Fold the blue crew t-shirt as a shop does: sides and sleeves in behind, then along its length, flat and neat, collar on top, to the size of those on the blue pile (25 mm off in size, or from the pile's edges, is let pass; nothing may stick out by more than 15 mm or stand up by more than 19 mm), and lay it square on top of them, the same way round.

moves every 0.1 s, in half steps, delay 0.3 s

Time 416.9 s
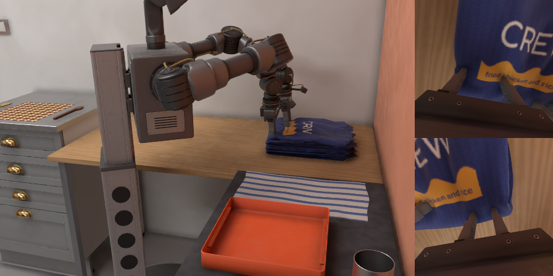C520 R562645650507599509471511405033e553552587 L585645685513599495471499404075e525554714

R509464495 L502466498
R517468494 L506466497
R530476487 L517472496
R545482479 L529476495498500498500
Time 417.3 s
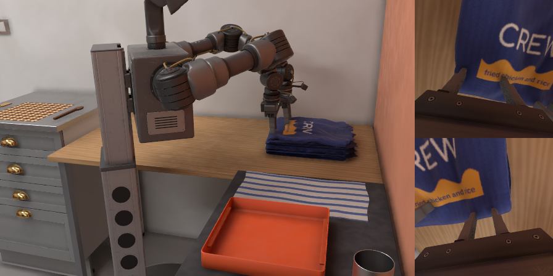C520 R563639650507599509471511405033e553549586 L585640685513599495471498404075e524551714

R555492474498500502500 L537486494498500496500
R557498477 L539496493498500496500
R555506476 L537510494
R551514478498500500500 L531520496500500498500
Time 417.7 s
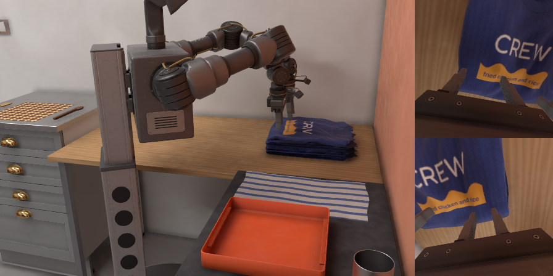C520 R570634647506599509471511405033e553545583 L589635685514599494471498404075e525548712

R538522482 L519526496
R521526492 L504530497500500498500
R506532499e502518504 L498530498
R500536504e499520508 L497528496
